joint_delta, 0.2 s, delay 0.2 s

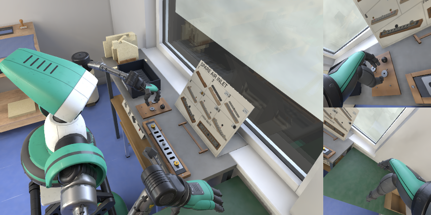R joints -55 82 119 103 96 -107 6, 329 -498 333, 0 0 -100, 100 0 0, 96, tips 15 -12 123, 21 106 124, 4 106 125, -13 107 122, -28 104 102. L joints 97 68 -85 128 54 -83 77, 490 232 70, 1 0 -100, -96 -29 -1, 37, tips 15 -21 124, 23 -73 126, 6 -73 126, -10 -40 66, -21 -39 60. Torso joints 217. Base. Camera 122 -771 981, 29 69 -67, 92 -39 0

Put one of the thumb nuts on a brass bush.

L456500477500445532525493t500496500i500505500m500505500r500500500l500500500
